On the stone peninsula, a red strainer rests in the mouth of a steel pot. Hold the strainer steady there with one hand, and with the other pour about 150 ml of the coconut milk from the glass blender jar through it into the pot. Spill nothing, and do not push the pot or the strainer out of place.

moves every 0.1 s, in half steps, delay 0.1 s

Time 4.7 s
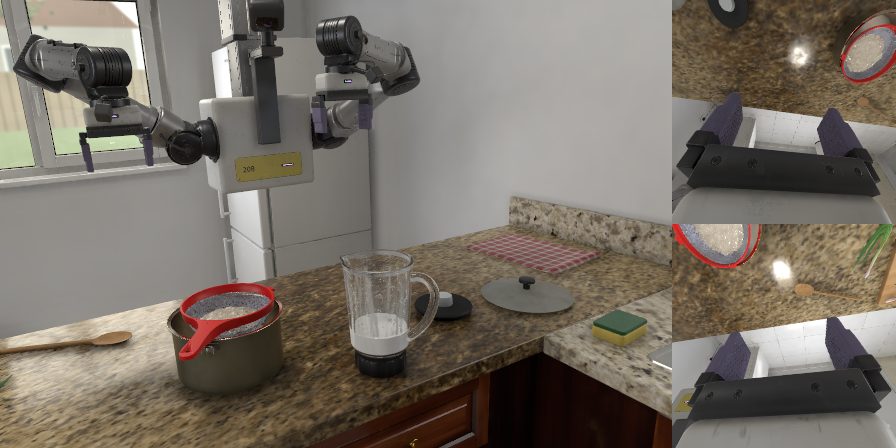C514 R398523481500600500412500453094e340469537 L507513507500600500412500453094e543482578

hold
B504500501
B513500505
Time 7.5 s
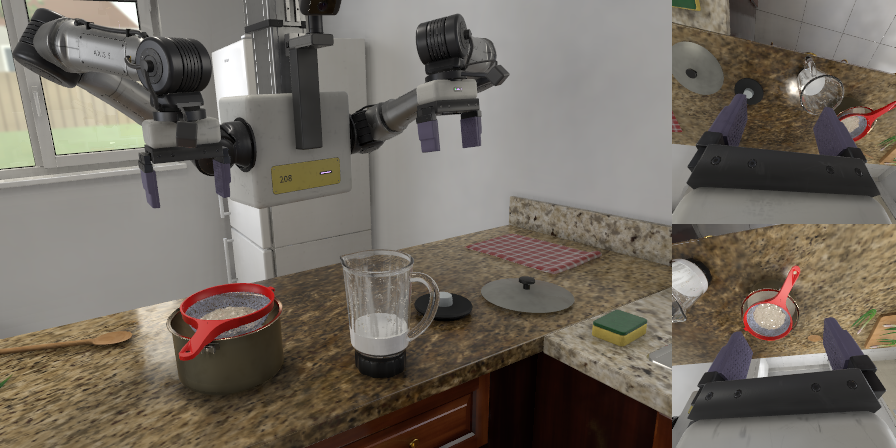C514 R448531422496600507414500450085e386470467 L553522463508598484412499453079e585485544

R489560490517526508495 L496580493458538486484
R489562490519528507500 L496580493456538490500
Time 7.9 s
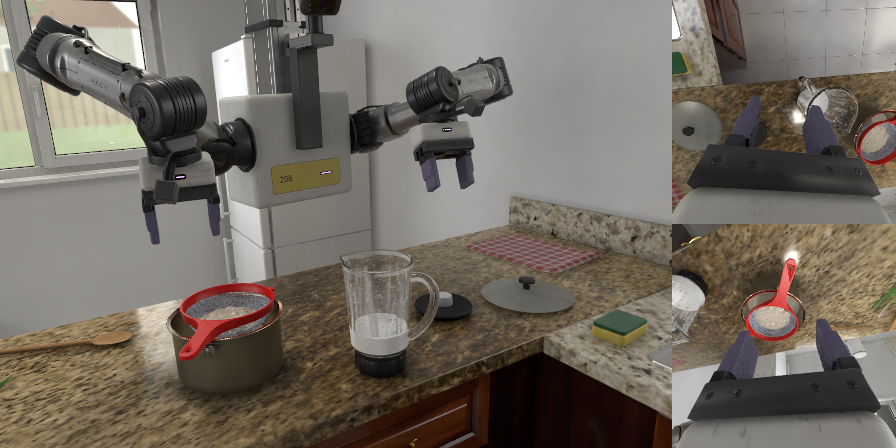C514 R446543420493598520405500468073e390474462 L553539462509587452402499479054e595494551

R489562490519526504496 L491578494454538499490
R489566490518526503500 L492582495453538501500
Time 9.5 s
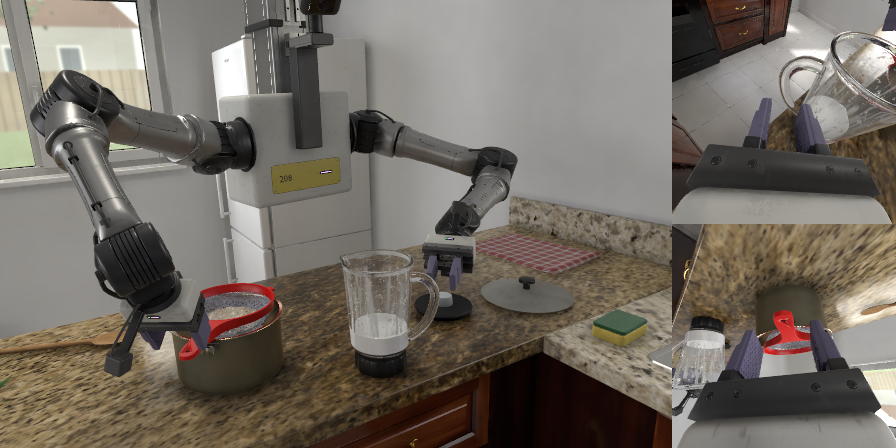C514 R441581416505586550400500509060e400496448 L548581460463534414408499539031e605547569

R500506504500502500500 L496502491
R500512512500502500496 L492504479500502500500
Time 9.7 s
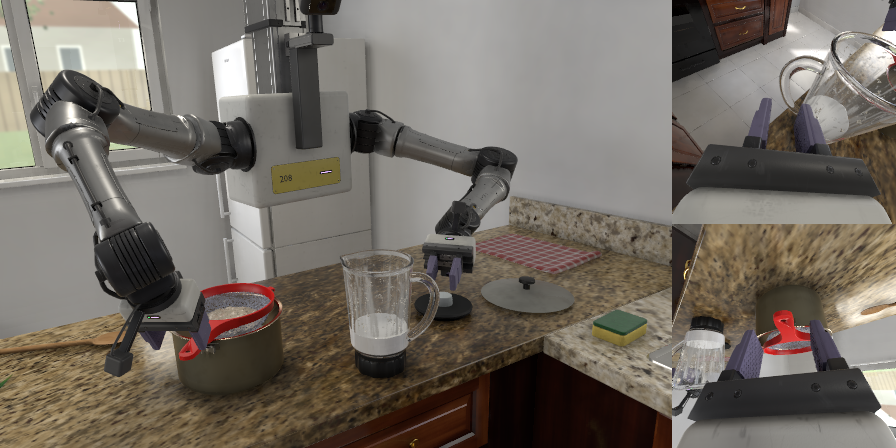C514 R441581416505586550400500509060e400496448 L548581460463534414408499539031e605547569

R501522521 L483506466500504500500
R501528528500500500491 L479508456
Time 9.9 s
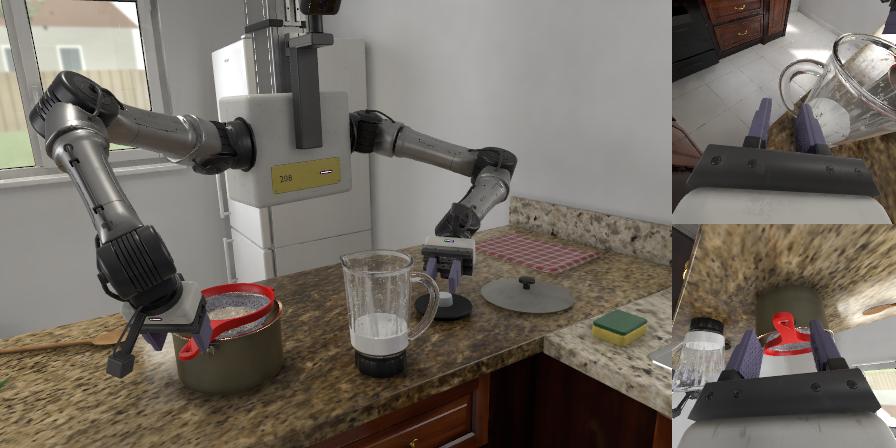C514 R441583417505586550401500510060e399496448 L547582457462534414408499540031e604547567

R502532529500502500500 L478512455500502500500
R501530528500502500486 L480514458
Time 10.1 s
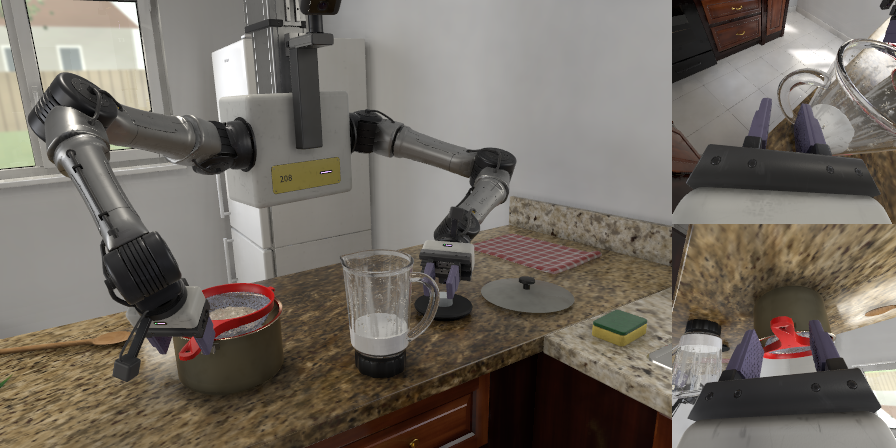C514 R442586421505586550401500510054e398497448 L545583452462534414409499541031e602547562

R503528524 L482512461
R503524519 L485510465500500500496
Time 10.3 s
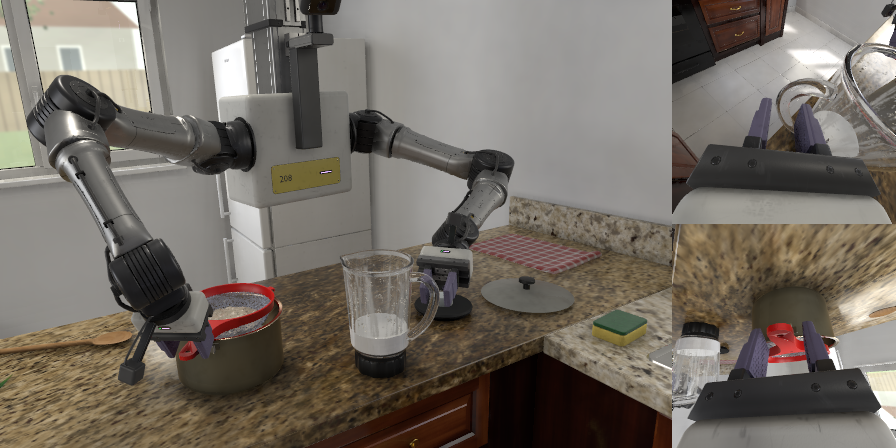C514 R442589423505586550401500511044e398498448 L543584448461534414409499541031e599548558

R501518513 L488504474
R501512509 L491498482500500500495
